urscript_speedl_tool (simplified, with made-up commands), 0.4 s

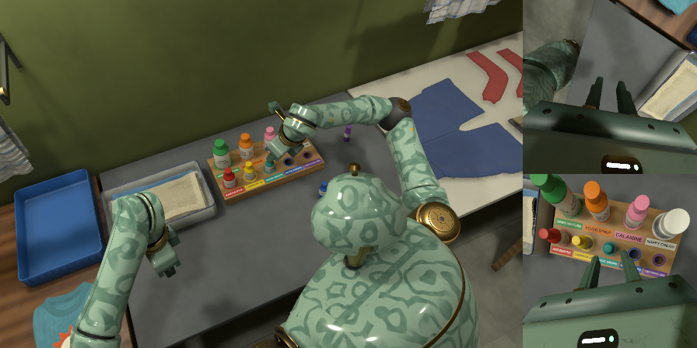R 7 842 709, -31 91 29, 66 -1 75, 37. L -235 776 347, 0 100 1, -59 -1 81, 25. Base. Camera 967, -3 80 60, 100 4 0

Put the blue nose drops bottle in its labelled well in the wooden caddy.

right: speedl(in_tool([-0.084, 0.018, -0.040, -0.01, -0.24, 0.03]), a=5)
right: rq_move(170)
left: speedl(in_tool([0.000, 0.000, 0.000, 0.00, 0.00, 0.00]), a=5)
left: rq_move(196)
set_base([0.000, 0.000, 0.000])
